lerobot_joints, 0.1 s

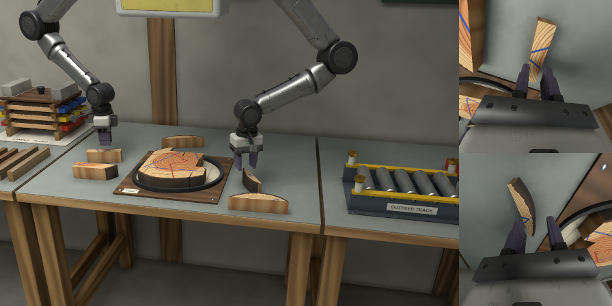R joints 10 47 -119 114 -12 -67 -94, -53 -233 888, 0 0 -100, -48 88 0, 39. L joints 28 56 -122 114 0 -54 -145, 59 293 884, 0 0 -100, 96 29 0, 23. Torso joints 631. Base. Camera -1248 -352 1454, 91 13 -40, 15 -99 2
{"right_j1.pos": 10.0, "right_j2.pos": 47.3, "right_j3.pos": -118.9, "right_j4.pos": 113.5, "right_j5.pos": -12.4, "right_j6.pos": -66.8, "right_j7.pos": -94.2, "right_grip.pos": 42, "left_j1.pos": 27.6, "left_j2.pos": 55.7, "left_j3.pos": -122.3, "left_j4.pos": 114.0, "left_j5.pos": -0.1, "left_j6.pos": -54.0, "left_j7.pos": -145.5, "left_grip.pos": 25, "t1.pos": 630.7, "forward.pos": 0.0, "left.pos": 0.0, "turn_left.pos": 0.0}

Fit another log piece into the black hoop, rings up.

{"right_j1.pos": 11.0, "right_j2.pos": 48.3, "right_j3.pos": -120.1, "right_j4.pos": 111.6, "right_j5.pos": -12.9, "right_j6.pos": -63.8, "right_j7.pos": -96.1, "right_grip.pos": 42, "left_j1.pos": 27.8, "left_j2.pos": 55.6, "left_j3.pos": -123.4, "left_j4.pos": 112.2, "left_j5.pos": -1.0, "left_j6.pos": -52.1, "left_j7.pos": -147.4, "left_grip.pos": 43, "t1.pos": 630.8, "forward.pos": 0.0, "left.pos": 0.0, "turn_left.pos": 0.0}
